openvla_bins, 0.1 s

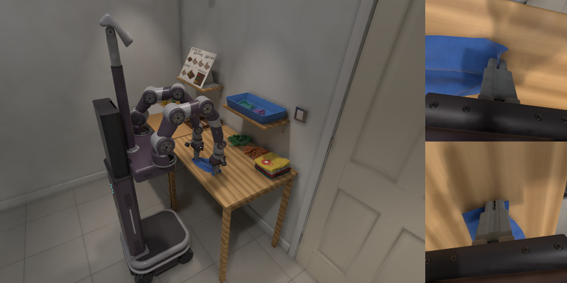R 19 196 1510, -11 85 52, -83 21 -51, 3. L -113 112 1647, -8 88 47, -55 -43 72, 2. Base. Camera 951, 2 -86 -50

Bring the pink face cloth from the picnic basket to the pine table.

128 128 128 128 128 128 11 128 128 127 128 128 128 85 128 128 128
